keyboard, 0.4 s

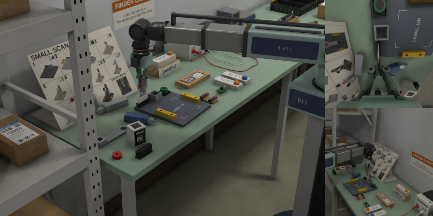R -87 822 1667, 0 100 0, 80 0 -60, 2. Base. Camera 926, -1 49 87, 100 1 0

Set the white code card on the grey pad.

> f13 x2
